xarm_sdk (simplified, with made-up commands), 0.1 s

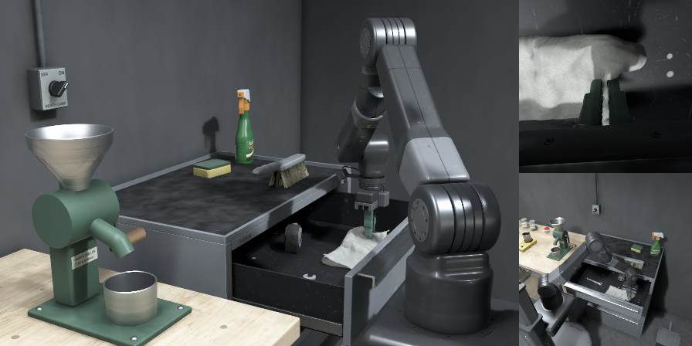R 372 -482 40, 0 1 -100, -1 -100 -1, 6. Camera -150 1022 598, 48 -84 -25, -87 -49 -1
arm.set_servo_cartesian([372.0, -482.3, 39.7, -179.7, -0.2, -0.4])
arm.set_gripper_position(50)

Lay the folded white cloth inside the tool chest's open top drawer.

arm.set_servo_cartesian([372.0, -496.6, 22.7, -179.9, -0.3, -0.4])
arm.set_gripper_position(35)
